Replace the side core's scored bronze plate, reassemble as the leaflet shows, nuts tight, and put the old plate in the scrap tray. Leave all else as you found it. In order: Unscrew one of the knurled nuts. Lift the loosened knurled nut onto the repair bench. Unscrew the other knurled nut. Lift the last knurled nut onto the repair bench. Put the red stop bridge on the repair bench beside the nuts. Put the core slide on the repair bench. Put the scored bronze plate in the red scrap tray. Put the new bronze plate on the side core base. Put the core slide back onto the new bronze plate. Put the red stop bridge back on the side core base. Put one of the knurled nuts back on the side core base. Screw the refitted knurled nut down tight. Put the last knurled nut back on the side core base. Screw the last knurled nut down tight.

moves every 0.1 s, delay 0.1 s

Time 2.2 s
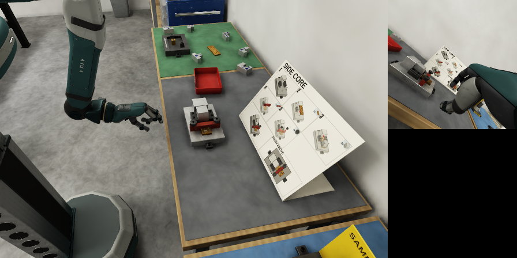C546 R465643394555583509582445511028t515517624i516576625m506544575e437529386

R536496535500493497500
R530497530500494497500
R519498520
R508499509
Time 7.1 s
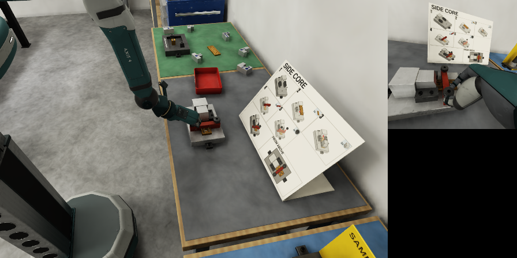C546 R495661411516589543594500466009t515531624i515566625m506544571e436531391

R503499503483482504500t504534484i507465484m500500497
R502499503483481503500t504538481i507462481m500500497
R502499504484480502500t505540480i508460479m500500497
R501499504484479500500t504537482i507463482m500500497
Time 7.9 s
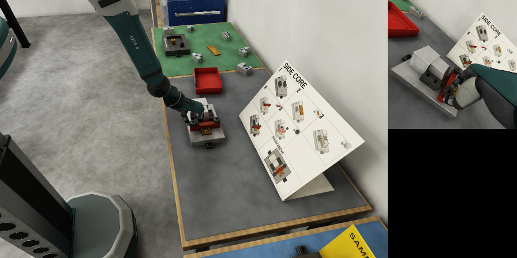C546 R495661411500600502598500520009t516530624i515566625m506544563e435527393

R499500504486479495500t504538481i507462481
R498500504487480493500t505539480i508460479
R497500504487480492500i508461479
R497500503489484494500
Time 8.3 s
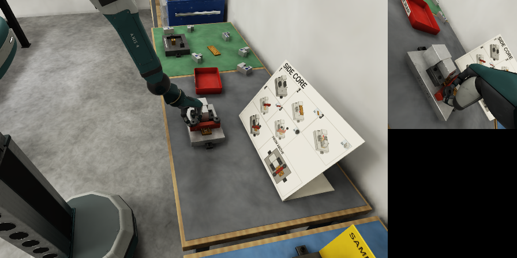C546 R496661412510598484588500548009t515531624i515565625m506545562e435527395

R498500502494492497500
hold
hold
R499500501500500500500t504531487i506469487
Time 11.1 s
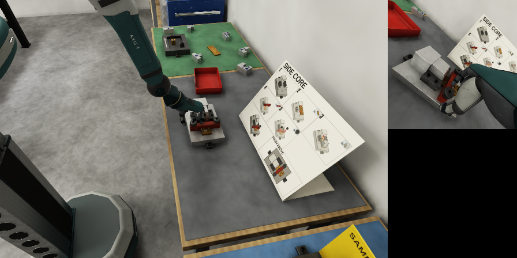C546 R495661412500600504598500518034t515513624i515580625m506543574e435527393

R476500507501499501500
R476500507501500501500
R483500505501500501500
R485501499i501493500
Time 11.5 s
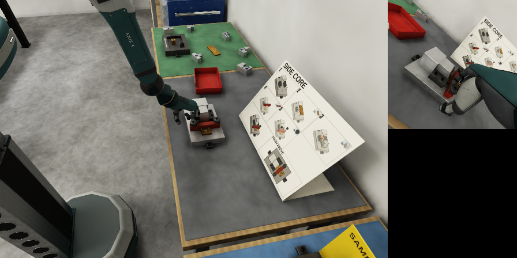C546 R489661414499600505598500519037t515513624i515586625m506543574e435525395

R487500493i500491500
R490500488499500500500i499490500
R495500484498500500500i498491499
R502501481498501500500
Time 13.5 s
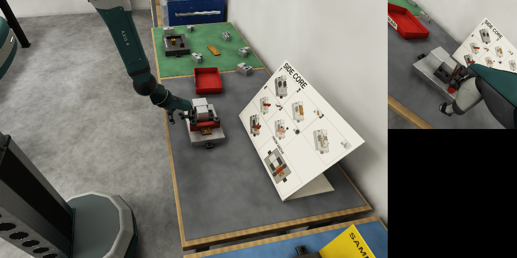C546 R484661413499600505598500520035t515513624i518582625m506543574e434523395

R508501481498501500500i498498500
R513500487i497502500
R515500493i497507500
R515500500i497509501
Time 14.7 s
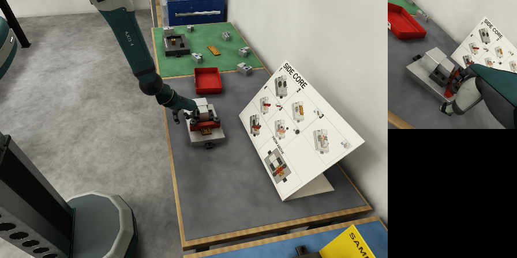C546 R488661414499600505598500519038t515513624i514589625m506543574e435525395

R488500494i501491500
R491499488499500500500i500490500
R495499484498500500500i499490500
R502500481498501500500i497494500
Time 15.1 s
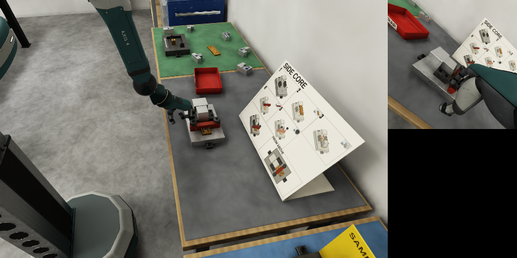C546 R483660412499600504598500520033t515513624i518579625m506543574e434523394

R508500482498501500500
R513500487i497503500
R515500494i497506500
R515500500i498509500
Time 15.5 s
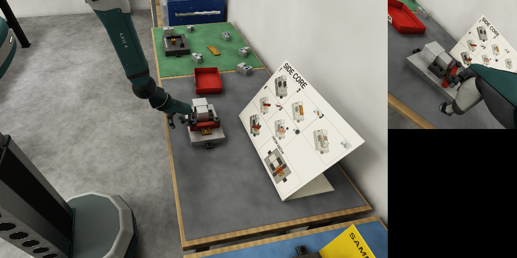C546 R485660407499600502598500519029t515513624i516571625m506543574e435523392

R515500505i499512501
R521500513i499513501
R524500519501499500500i500512501
R516501516i501506500
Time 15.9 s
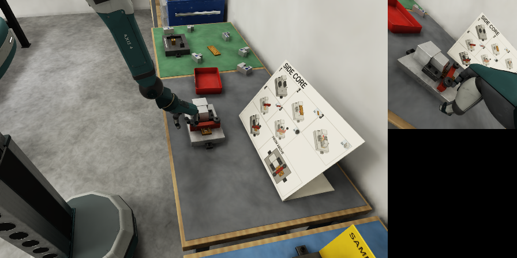C546 R491660408499600503598500518033t515513624i513579625m506543574e435525392

R506500506i501499500
R501499499i501496500
Ri501496500
hold
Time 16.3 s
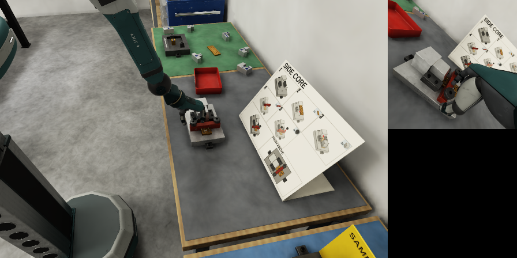C546 R495661412499600503598500519035t515513624i514583626m506543574e435527393

hold
R490499498
R481499497501501500500
R482499503502501500500
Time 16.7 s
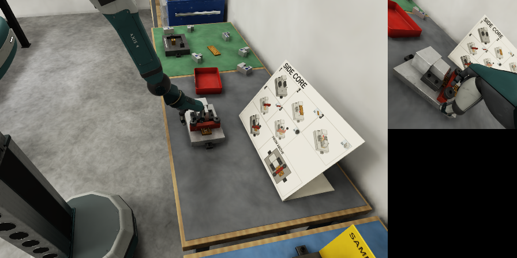C546 R494661412499600503598500519034t515513624i515581625m506543574e435526393

R488500509
R489501509501500501500i501494500
R487501505i501492500
R486500499i501490500
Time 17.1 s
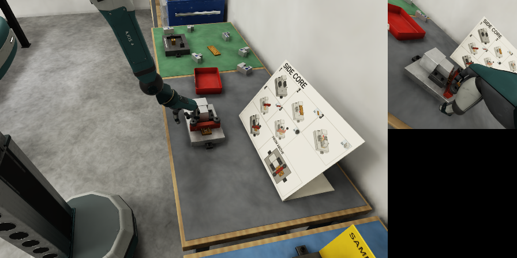C546 R489660414499600505598500518037t515513624i515587625m506543574e435524395

R486500493
R491500487499500500500i499490499
R496501483498500500500i498493499
R503501482498500500500
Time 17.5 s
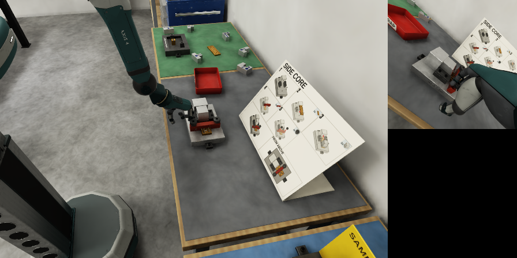C546 R484660413499600505598500519032t515513624i517577625m506543574e434523395

R509501485498500500500i497502500
R513500490i498505500
R514500495499500500500i498508501
R514500501500500500500i499511501
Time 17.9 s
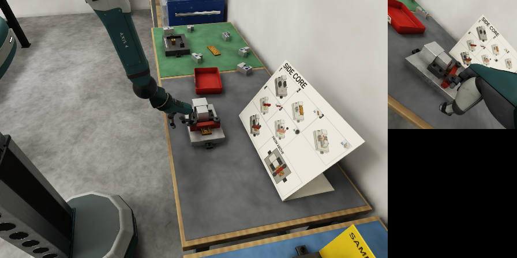C546 R486660407499600502598500519028t515514624i515570624m506543574e435523392

R513500508501500500500i499513501
R508501514i500512501
R503500518502499500500i501509500
R496500519i502503500
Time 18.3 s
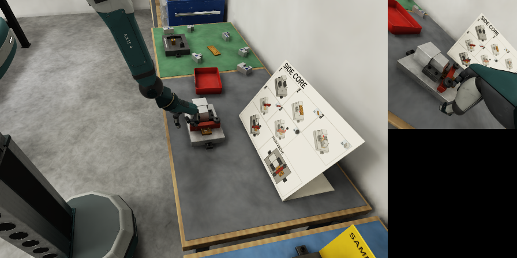C546 R490660408499600503598500518034t515514624i513583625m506543574e435524392

R492500515502500500500i503499500
R489500508i502496501
R488500503501500500500i501494501
R487500497i501492500
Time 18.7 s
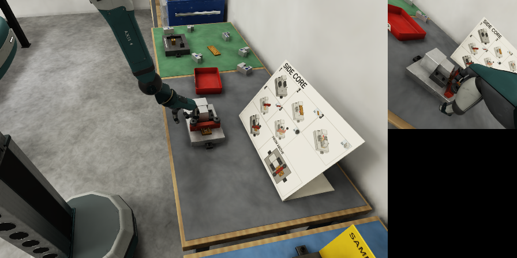C546 R488660414499600506598499519038t515513624i515589625m506543574e434524395

R488500492499500500500i500490500
R490500493i499490500
R493499495i499491500
R496493497i498495499
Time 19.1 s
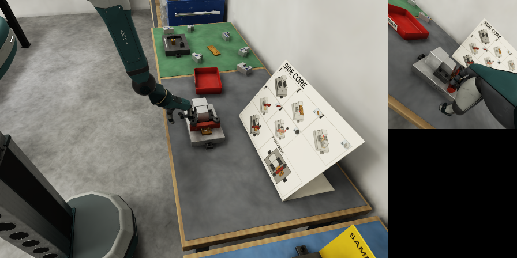C546 R483660413500600505598499519034t515513624i517581626m506543574e434523395

R503487499i499501500
R523490499i499503500
R541498498498500500500i499503500
R535508498
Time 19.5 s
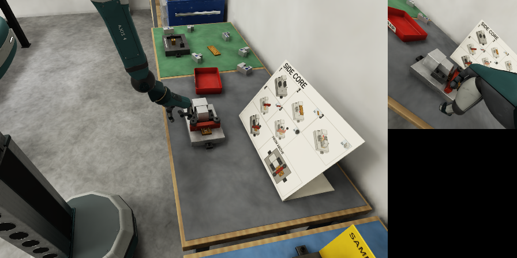C546 R486656412500600505598499519032t515513624i516578625m506543574e434520394

R519513500
R506509500
R501503500
hold
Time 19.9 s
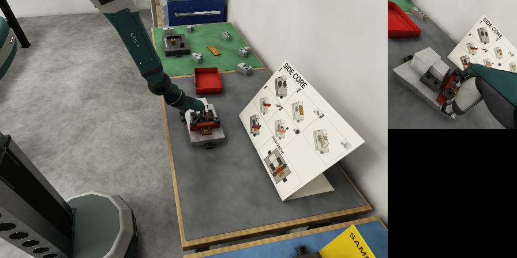C546 R496660412499600503598500519033t515514624i515580625m506543574e435526393

hold
R489500498
R480499497
R481499502501500500500
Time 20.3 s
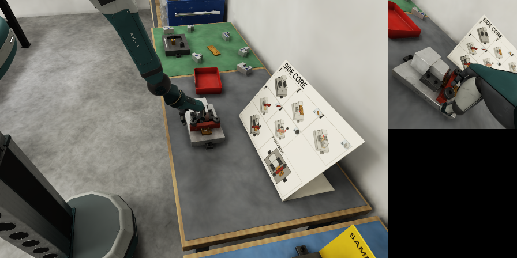C546 R494660412499600503598500519033t515514624i515580625m506543574e435526393

R491500508
R507501504i501494500
R519501498499500500500i501492500
R517501496i501496500
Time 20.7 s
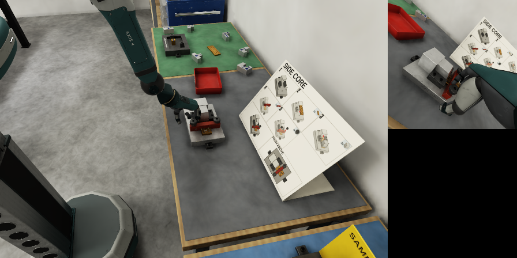C546 R491660413499600504598500519034t515513624i515582625m506543574e435525394

R508500497i501500500
Ri500501500
R500499500500500500500
hold
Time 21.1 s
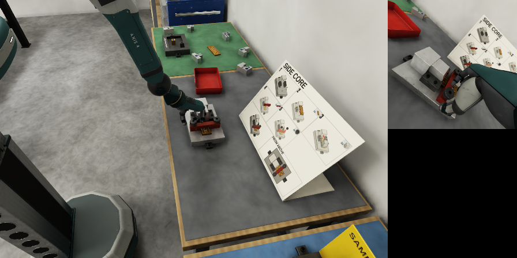C546 R496660412499600504598500519033t515513624i516579625m506543574e435526393

R500500500501502500500t500505500i500495500
R500500498507510501500
R499501497514519501500t500505500i500495500
R499501497518524500500t500504500i500495500
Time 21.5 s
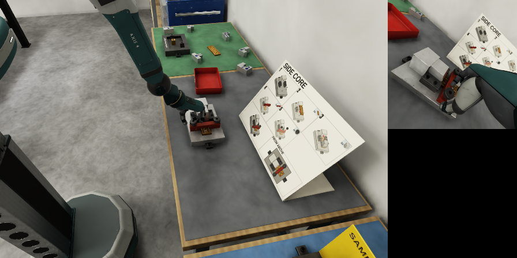C546 R496660412499600507599500513028t515517624i515576625m506543574e435527393

R498501497519524499500t500504500i500496500
R498501496520523497500t500504500i500496500
R497502496520522495500t500504500i500496500
R497503496521521493500t500504500i500496500
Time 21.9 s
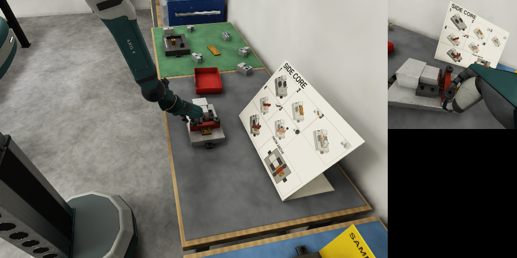C546 R495660412510593536597500475020t515522624i515571625m506543574e436529391

R497502497520518492500t500504500i500496500
R498502498513511495500t500504500i500496500
R500501499505504498500t500504500i500501500
Rt500504500i500501500
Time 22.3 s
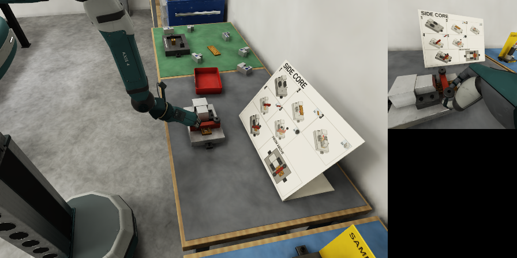C546 R495660411526581552590500456014t515526624i515567625m506543574e437534390

Rt500502499i500497499
Rt500507498i501490498m500500498
R500499500499499500500t501513496i502485496m500500497
R501498502490492504500t501515496i502485496m500500497
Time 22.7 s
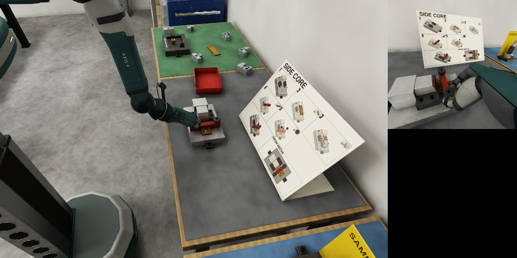C546 R495661411526581553589500455012t516528624i516566625m507543573e437534390

R503498503481483507500m500500497
R503497503477478507500m500500497
R503497504477476506500m500500497
R502498504478474504500m500500497
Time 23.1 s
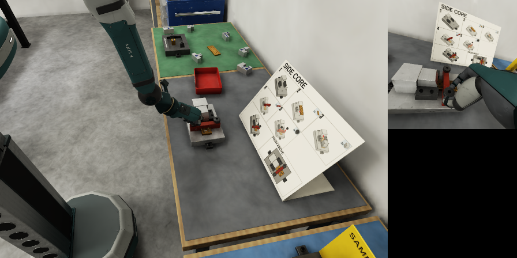C546 R495660411509594534598499478011t516528624i516565625m507544569e436529391

R501498504479473502500
R501499504479473500500m500500497
R500499504480472498500
R499499504481472495500m500500497
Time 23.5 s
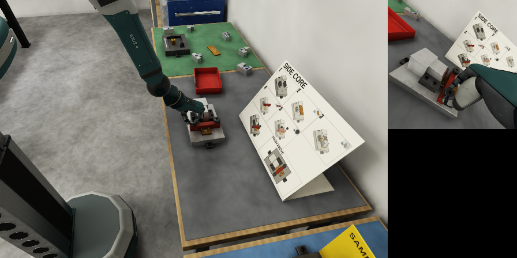C546 R496660412499600505599500517011t516528624i516565625m507544566e435527393

R498500504482473493500
R498500504482473491500
R497499503482473489500m500501499
R496500503482474487500
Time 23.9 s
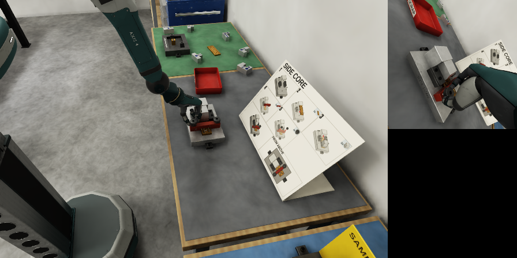C546 R496660412514597480584499554011t516528624i516565625m507544564e435526395

R496500502483476485500
R496501501483477482500
R496501501484480481500
R497501500490488488500
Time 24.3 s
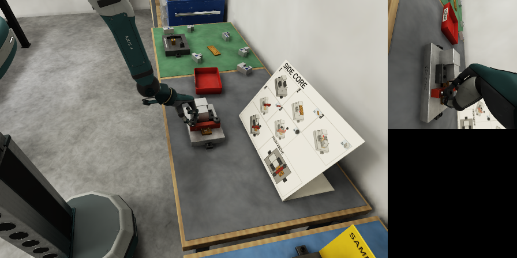C546 R495660413545583467560499580011t516528624i516565625m507545563e434528398

R499500500496496495500
hold
R500501499500500500500
hold
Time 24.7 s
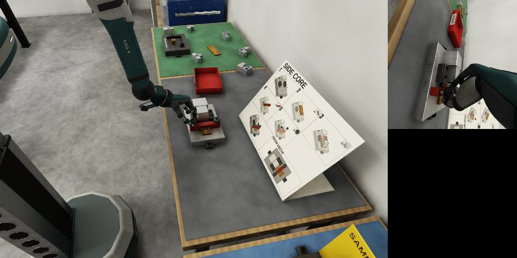C546 R495659413553577466554500584011t516528624i516565625m507545563e434530399

hold
R501496497501502501500
R503492494503504502500
R507493486507510505500t500513497i501488497
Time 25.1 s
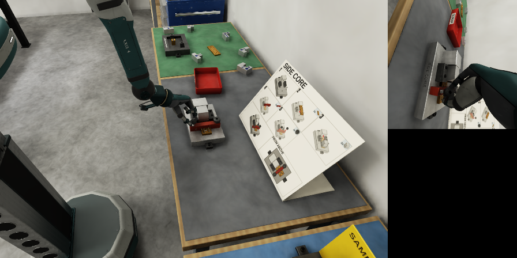C546 R495658412552578466556499583011t516528624i516565625m507545563e434530398

R511496478511516509500t500512497
R513499473513520510500
R513501471514521510500
R513502471514522509500t501512497
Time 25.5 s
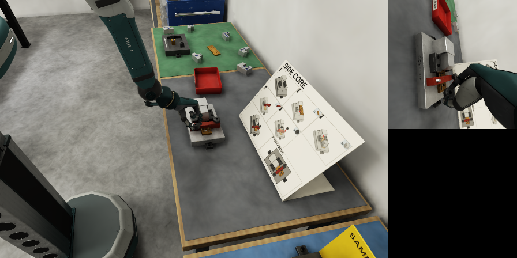C546 R499658403534589469574495567011t515528624i515565625m507545563e435527393

R513504472513522509500
R513507471513522509500
R513511471513522508500
R512518471512521507500
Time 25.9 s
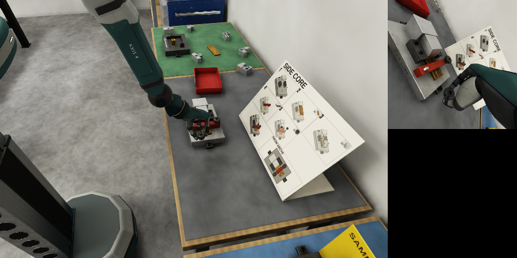C546 R503661392513597480592496539011t515528624i515565625m507545563e437528384

R511524473511520507500
R507527481508514505500
R504525490504508502500
R501520495
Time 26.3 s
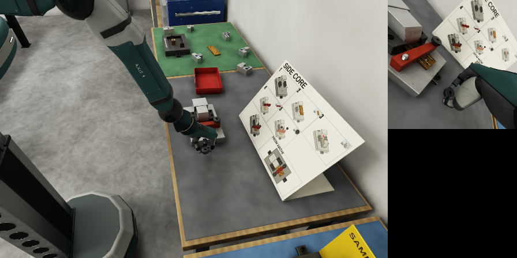C546 R507671383501600492599500516011t515528624i515565625m507545563e438538378

R500513498
R500506499
hold
hold
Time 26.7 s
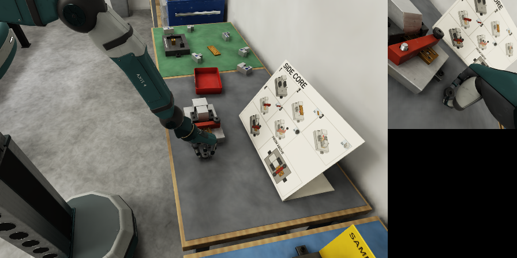C546 R507675382501600492599500514011t515528624i515565625m507545563e438544377

hold
Rt500506499i501494499
Rt501500500i500499500
Rt500498500i500502500
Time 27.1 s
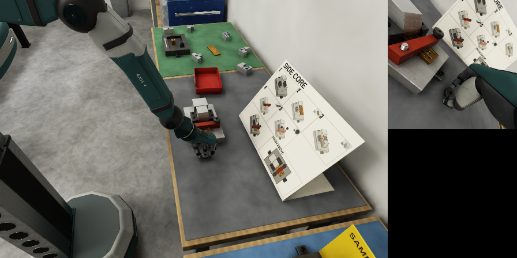C546 R507675382501600492599500514012t515528624i515566626m507545563e438544377

Rt500496500i500504500
Rt500495500i500505500m500500502
Ri500504500m500500506
Rt500498500m500498507
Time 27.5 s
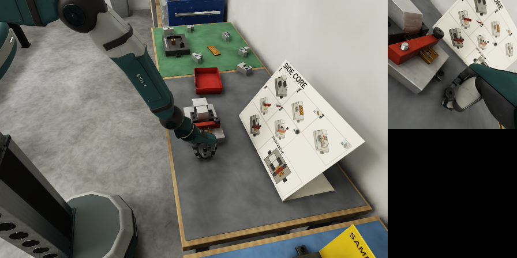C546 R507676382501600492599500514020t515523624i515571626m507544565e438544377

Rm500499507
Rm499500505
Rm500500502
Rm500500502
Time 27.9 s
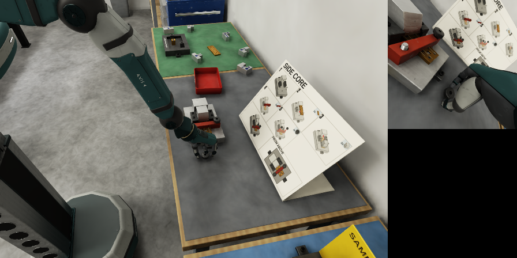C546 R507676382501600492599500514020t515522624i515572626m506543572e438544377

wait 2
R500484501t500495500i500505500
R500466504501500498500
R500454513502499492500
R500452524503498485500
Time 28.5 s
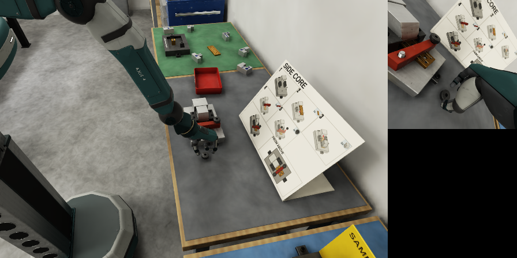C546 R507669383502600493599499514025t515519624i515576626m507543574e438538377

R500461535504497479500
R501473542506496474500
R501483545508495472500
R502489545510495474500
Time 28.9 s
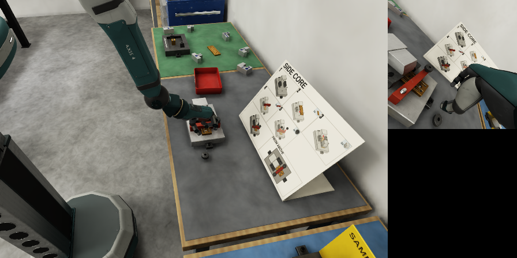C546 R508652396530595499594470518028t515517624i515577626m507543574e437527384

R503494539513498482500
R506497530516501492500
R509502518517505504500
R511507507518508515500
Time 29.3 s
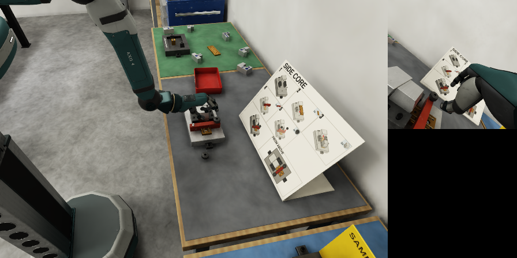C546 R511648412553583516583445512028t515517624i515577626m507543574e437535392

R512509502518510520500
R512509501517512521500
R511510501516513521500
R511510500515514520500
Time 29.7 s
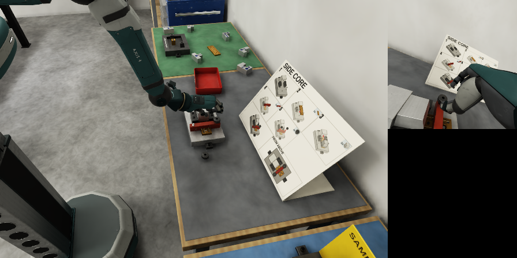C546 R515652415535588532594467488028t515517624i515577626m507543574e437535391

R510513499513514518500
R508516499511512515500
R505517499506507509500
R502514499
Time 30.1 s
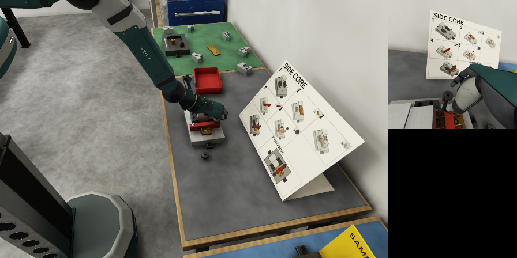C546 R518658416519588544594497466028t515517624i515577626m507543574e437538391

R500509498
R500503499500500500500
R500500499
hold
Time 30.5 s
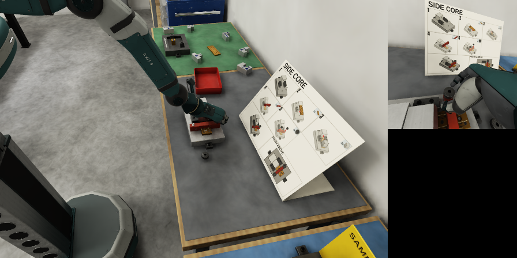C546 R519662416517587545593500463028t515517624i515577626m507543574e437542390

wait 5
Rt500506500i500494500
hold
Rt500506500i500494500
Rt500504500i500494500
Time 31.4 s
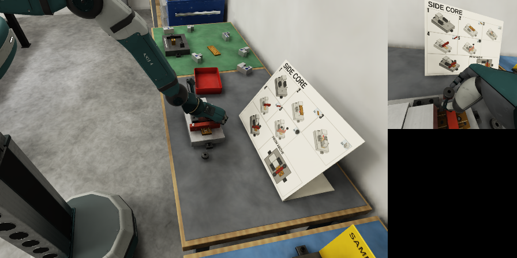C546 R519662416518587545593500464020t515522624i515572626m507543574e437542390

Rt500504500i500494500
Rt500504500i500494500
Rt500504500i500494500
Rt500501500i500499499
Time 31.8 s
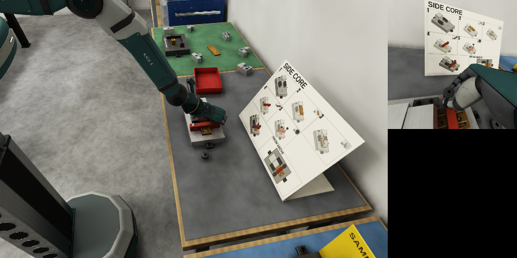C546 R519662416518587545593500463013t515526625i515567626m507543574e437542390

Rt502515496i503483495m500500499
Rt503530488i506469486m500500497
Rt505541480i508459478
Rm500500497
R501499501496496501500m500500497
R502499503489489503500t505536483i507462480m500500497
